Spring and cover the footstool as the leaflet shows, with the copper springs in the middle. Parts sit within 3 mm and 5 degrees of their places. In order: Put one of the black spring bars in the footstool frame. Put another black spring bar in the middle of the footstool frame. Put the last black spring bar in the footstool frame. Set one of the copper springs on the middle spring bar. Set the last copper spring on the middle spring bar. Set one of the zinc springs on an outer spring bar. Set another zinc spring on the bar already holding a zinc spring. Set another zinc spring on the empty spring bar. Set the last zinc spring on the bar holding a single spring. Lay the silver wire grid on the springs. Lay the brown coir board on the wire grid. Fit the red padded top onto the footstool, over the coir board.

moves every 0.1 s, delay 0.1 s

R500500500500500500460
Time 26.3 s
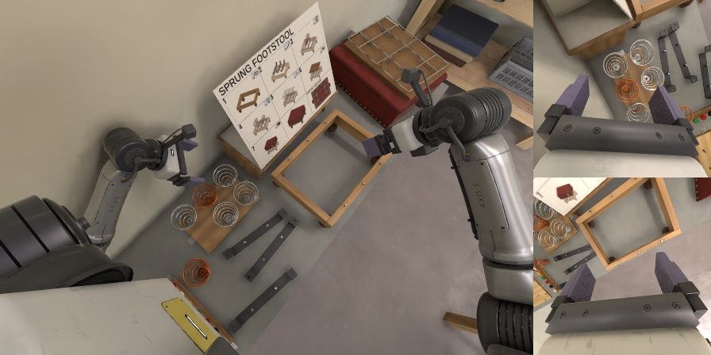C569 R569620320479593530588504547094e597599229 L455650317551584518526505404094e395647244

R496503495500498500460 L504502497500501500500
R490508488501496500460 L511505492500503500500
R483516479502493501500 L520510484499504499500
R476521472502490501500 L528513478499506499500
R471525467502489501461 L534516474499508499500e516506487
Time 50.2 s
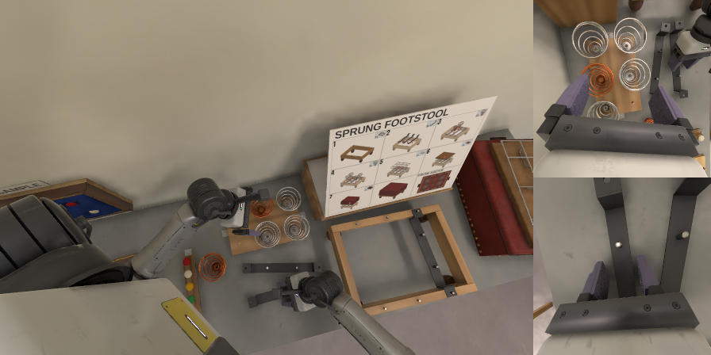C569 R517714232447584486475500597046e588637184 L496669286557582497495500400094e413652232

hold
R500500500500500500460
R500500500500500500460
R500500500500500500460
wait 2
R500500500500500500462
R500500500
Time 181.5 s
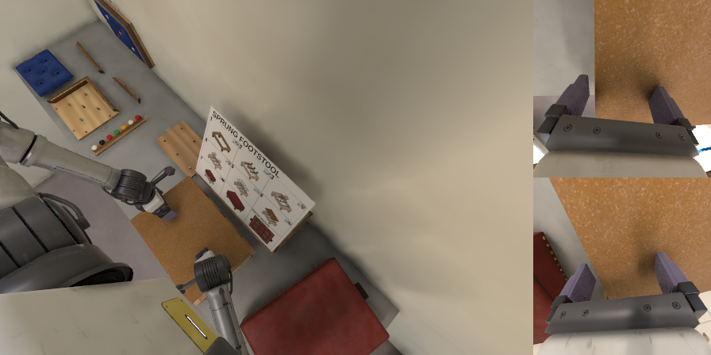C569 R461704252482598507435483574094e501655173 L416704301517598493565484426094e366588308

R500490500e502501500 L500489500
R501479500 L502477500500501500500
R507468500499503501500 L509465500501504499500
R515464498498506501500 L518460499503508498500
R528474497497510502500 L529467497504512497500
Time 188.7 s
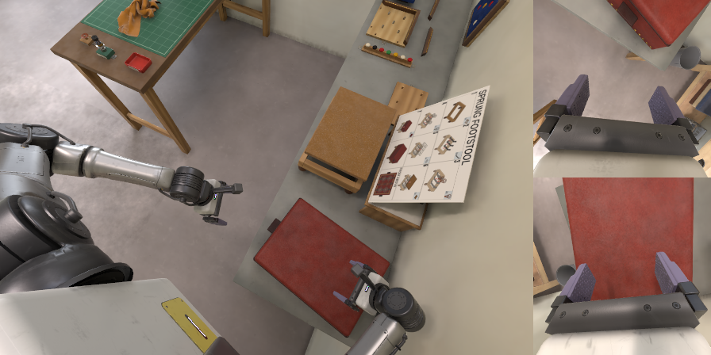C569 R567702243454582534559499581094e528659173 L475688295540591488481495402094e382617307

R503525499500502500500 L538508494500516493500
R500517500 L538509495499516493500
R500508500 L539511494499516493500
L539514495499516494500
L534523495499514495500
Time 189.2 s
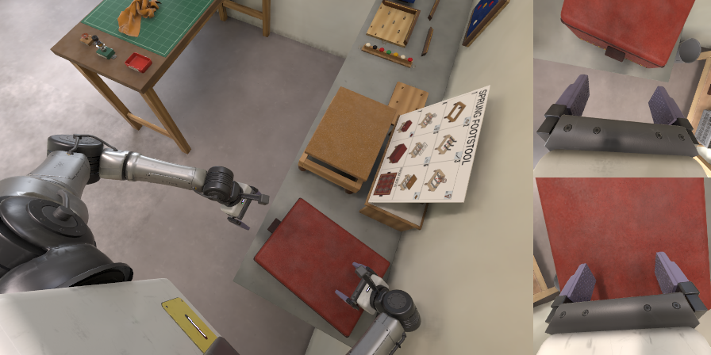C569 R568712243455582535561500579094e529659174 L496694292545585474452499412094e400629309

L527531496499512495500
L515533496499507497500
L506529499499503499500
L501522500
L500514500
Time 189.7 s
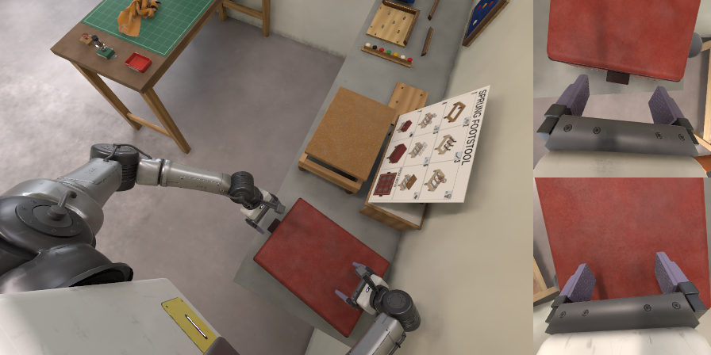C569 R568712243455582535561500579094e529659173 L506709291545582465439500421094e412636307

L500507500
hold
L499500501501500500500
hold
L500500500
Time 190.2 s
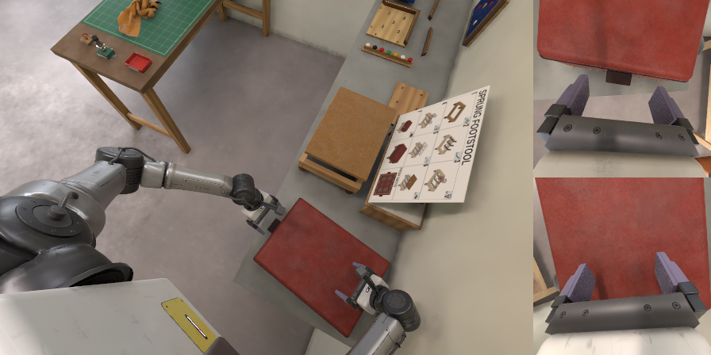C569 R568712243455582535561500579094e529659173 L506712291545582466439501421094e412637307

hold
L501502499500500500488
L501510499
L503520498
L505528497
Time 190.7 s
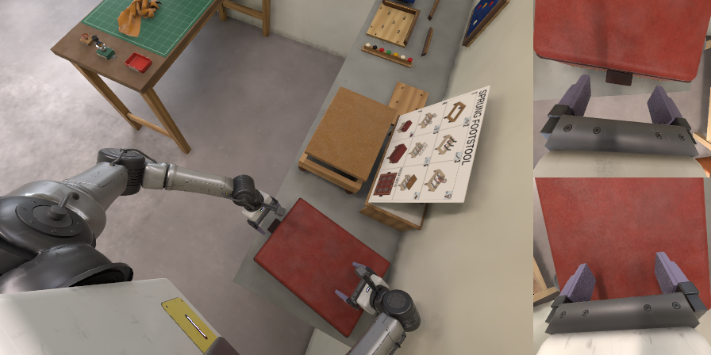C569 R568712243455582535561500579094e529659173 L507716290545582466439501421082e414639305

L505532498
L504531498
L503527498
L502520498
L501514499
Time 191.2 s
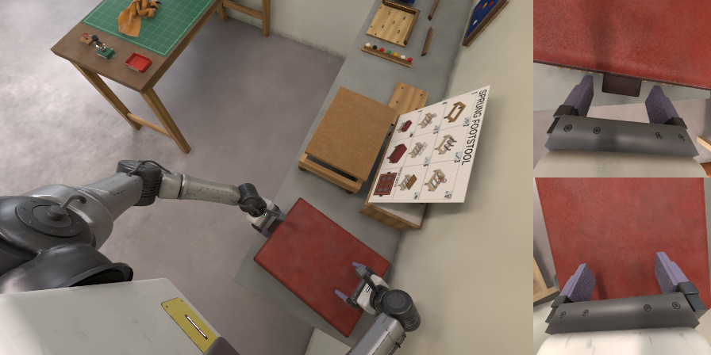C569 R568712243455582535561500579094e529659173 L509731289545582466439501421082e422644300

L500507500
hold
hold
L500500500500500500460
L500500500500500500460
L500500500500500500460
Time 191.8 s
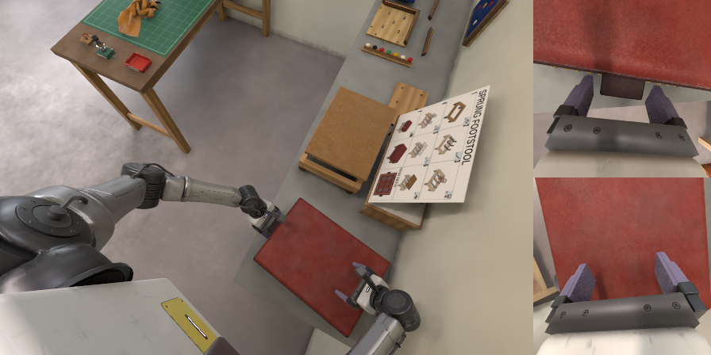C569 R568712243455582535561500579094e529659173 L509733289546582466439501421080e423645300

L500500500500500500460
L500500500500500500460
L500500500500500500460
L500500499500500500460
L500500499500500500490
L500500499500500500490
L500500500500500500490
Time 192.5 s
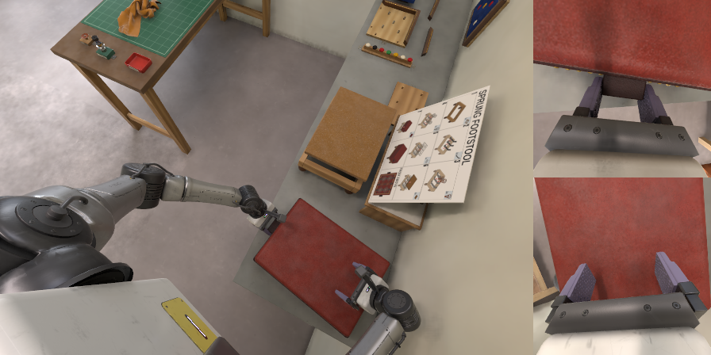C569 R568712243455582535561500579094e529659173 L509733289546582466439501421056e423645300

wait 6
L492500506
L483500513
L472500522
L466500527
L464500529500500500500
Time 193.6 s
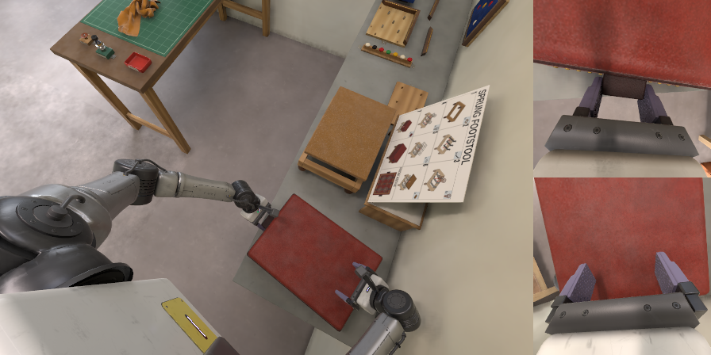C570 R568712242455582535561500579094e529659173 L499733296545582466439501421056e417642302

L466500528
L469499525
L473499522
L480499516
L488499510
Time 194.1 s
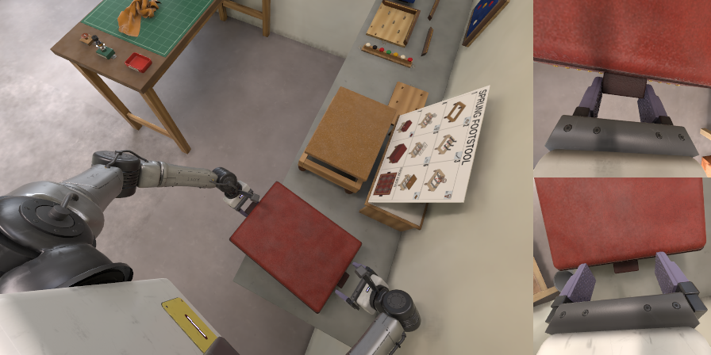C570 R568712242455582535561500579094e529659173 L485733308545582466439501421056e409637305

L494499505
hold
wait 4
L501498501
hold
hold
